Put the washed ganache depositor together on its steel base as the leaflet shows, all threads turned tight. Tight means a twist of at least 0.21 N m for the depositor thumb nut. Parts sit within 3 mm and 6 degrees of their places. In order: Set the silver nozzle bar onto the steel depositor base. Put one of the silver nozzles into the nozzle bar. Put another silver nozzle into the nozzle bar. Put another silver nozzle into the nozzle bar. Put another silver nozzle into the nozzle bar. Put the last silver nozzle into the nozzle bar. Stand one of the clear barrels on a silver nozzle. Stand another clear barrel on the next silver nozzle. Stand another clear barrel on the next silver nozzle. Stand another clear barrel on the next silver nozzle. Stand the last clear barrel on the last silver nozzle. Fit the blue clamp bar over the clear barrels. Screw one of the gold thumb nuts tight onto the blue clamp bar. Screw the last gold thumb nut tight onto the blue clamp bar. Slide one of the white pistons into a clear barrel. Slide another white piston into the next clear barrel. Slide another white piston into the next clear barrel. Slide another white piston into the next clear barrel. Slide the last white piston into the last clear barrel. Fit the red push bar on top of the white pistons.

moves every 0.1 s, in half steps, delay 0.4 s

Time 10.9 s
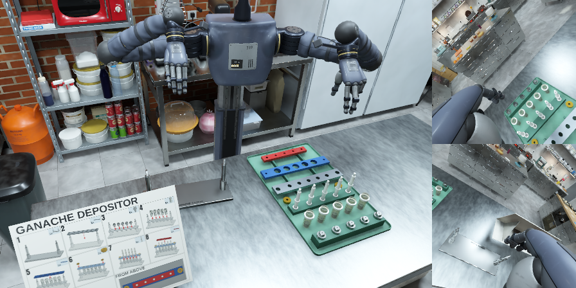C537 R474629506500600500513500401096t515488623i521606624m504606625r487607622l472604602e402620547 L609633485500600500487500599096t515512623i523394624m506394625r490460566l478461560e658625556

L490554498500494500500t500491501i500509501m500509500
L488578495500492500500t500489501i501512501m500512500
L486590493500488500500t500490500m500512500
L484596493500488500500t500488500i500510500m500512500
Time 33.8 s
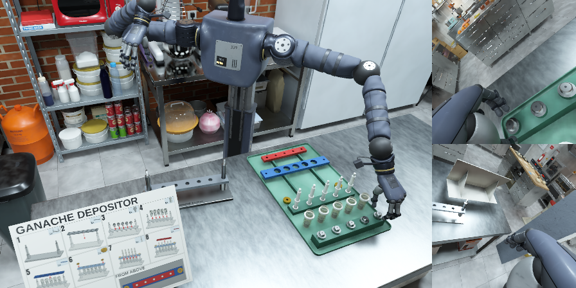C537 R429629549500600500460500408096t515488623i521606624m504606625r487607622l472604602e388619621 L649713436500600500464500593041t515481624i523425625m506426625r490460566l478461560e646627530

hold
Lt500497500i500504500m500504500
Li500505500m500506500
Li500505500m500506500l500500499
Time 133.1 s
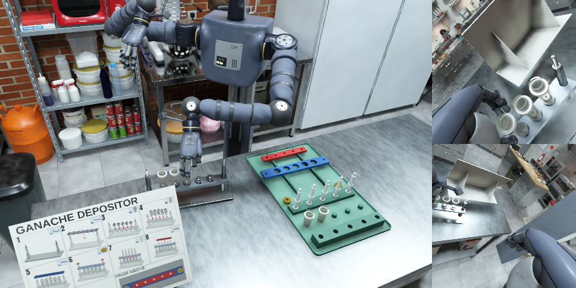C537 R429629549500600500460500408096t515488623i521606624m504606625r487607622l472604602e388620621 L479693464501600498501502600041t515482625i524426626m507425625r490458557l478459552e560651494

L500498500
L500482500r500500502l500500502
L500452500r500500502l500500502
L516432497500502500500r500500502
L540428492500504500500r500500502
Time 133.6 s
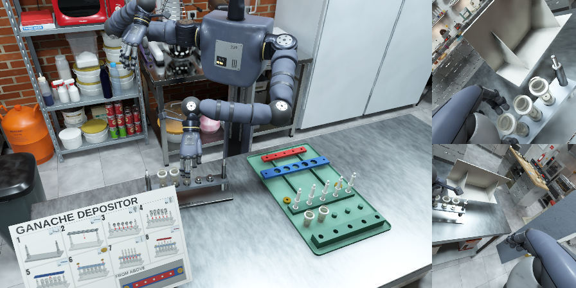C537 R429629549500600500460500408096t515488623i521606624m504606625r487607622l472604602e388620621 L479693464501600498501502600047t515484625i524422626m507423625r490460562l479461557e560651494

L569446483500506500500
L593476479502508500500e597486491
L607494475502510500500e612490499
L609500475502510500500e616494510
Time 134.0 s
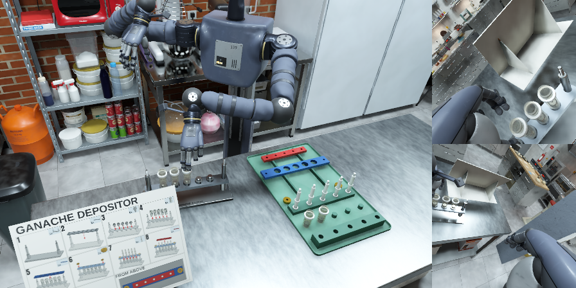C537 R429629549500600500460500408096t515488623i521606624m504606625r487607622l472604602e388619621 L481682464501600497502503600047t515484625i524422626m507423625r490460565l478461559e561648492

L607502475502510500500e615496520
L605504477500510500500e611494527
L605504475500510500500e609484533
L605508475502510500500
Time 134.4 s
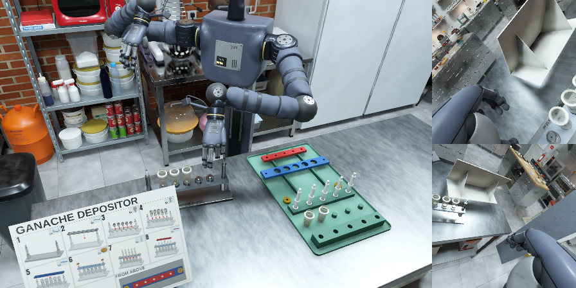C537 R429629549500600500460500408096t515488623i521606624m504606625r487607622l472604602e388620621 L502677459500600498509502600047t515484625i524422626m507423625r490460566l478461559e580644491

L605510475502510500500
L607514477502510500500
L607514475500510500500
L605516475500510500500
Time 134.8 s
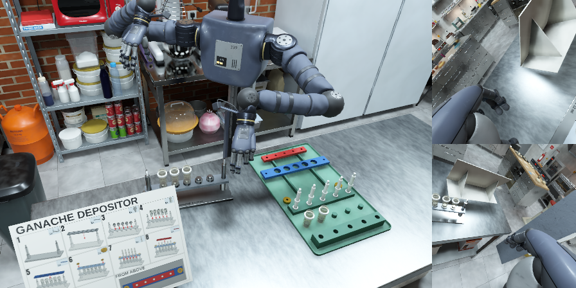C537 R429629549500600500460500408096t515488623i521606624m504606625r487607622l472604602e388620621 L525678453500600498517502599047t515484625i524422626m507423625r490460566l478461559e605642496

L605516477500510500500
L605518477500510500500
L605518475502510500500
L605518475502510500500
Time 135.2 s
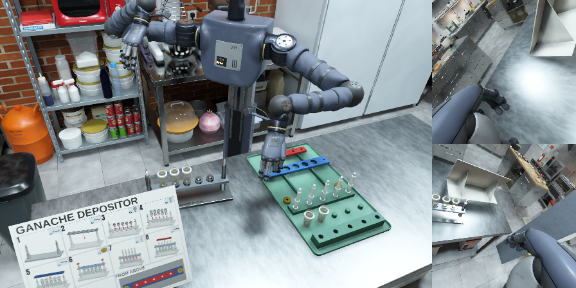C537 R429629549500600500460500408096t515488623i521606624m504606625r487607622l472604602e388620621 L549681448500600499524501597047t515484625i524422626m507423625r490460566l478461559e625638508

L605518475500510500500
L603520475500510500500
L597528477500508500500
L585544482500508500500
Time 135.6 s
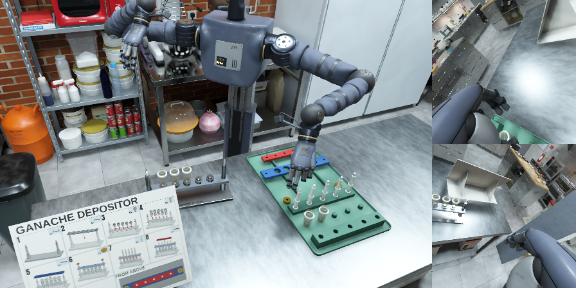C537 R429629549500600500460500408096t515488623i521606624m504606625r487607622l472604602e388620621 L572685443500600500532500595047t515484625i524422626m507423625r490460566l478461559e638632520

L559556487
L526560493
L504546498
L498522502
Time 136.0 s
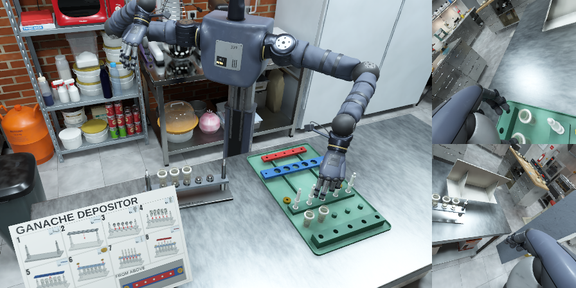C537 R429629549500600500460500408096t515488623i521606624m504606625r487607622l472604602e388620621 L594691438500600500539500592047t515484625i524422626m507423625r490460566l478461559e644627527

hold
hold
hold
L500520500
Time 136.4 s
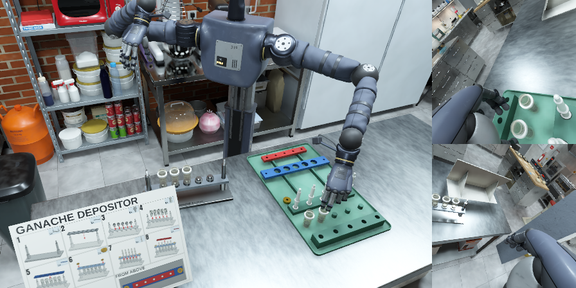C537 R429629549500600500460500408096t515488623i521606624m504606625r487607622l472604602e388620621 L600702436500600500540500592047t515484625i524422626m507423625r490460566l478461559e643629527

L498540498500502500500
L498544498
L500538500t500499500i499501500
L502528500t500494499i499503499m499503499r500500499
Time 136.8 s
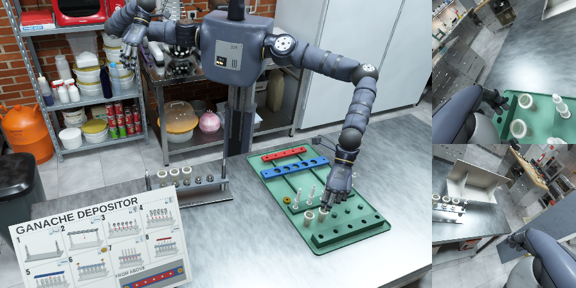C537 R429629549500600500460500408096t515488623i521606624m504606625r487607622l472604602e388620621 L600702437500600500540500592047t515484625i524422626m507423625r490460566l478461559e643629527

L500520502t500499500i500501500m499500500r500500501e494502492
Lt500496500i500502500m500502500r500500499
L500502500t500501500i500500501m500500501r500500501
hold
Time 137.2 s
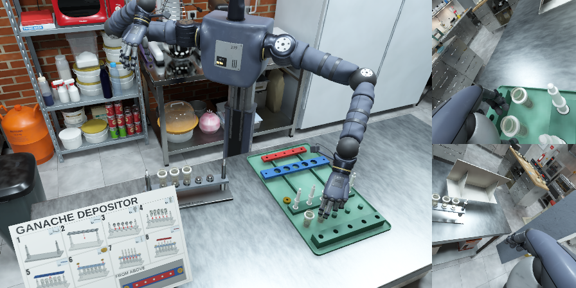C537 R429629549500600500460500408096t515488623i521606624m504606625r487607622l472604602e388620621 L600711436500600500541500591046t515484625i524423626m507423625r490460566l478461559e642633525

Lt500496500i500506500m500505500
Lt500496500i500507499
Lt500496500i500507499m500506499
Lt500496500i500506500m500505500
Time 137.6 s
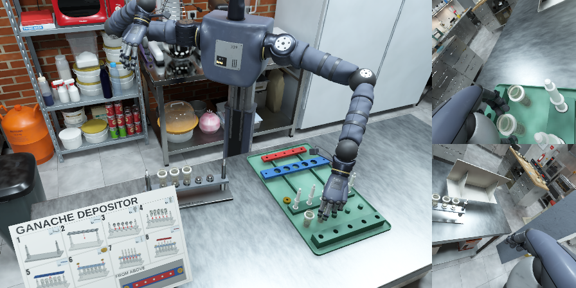C537 R429629549500600500460500408096t515488623i521606624m504606625r487607622l472604602e388619621 L600713436500600500541500591041t515481624i524425626m506424625r490460566l478461559e641633524

Lm500505500
Lt500501500i500499500m500504500
Lt500497499i500502499m500501499r500500499
L500500500t500490498i499505499m500502499r500500498l501500499
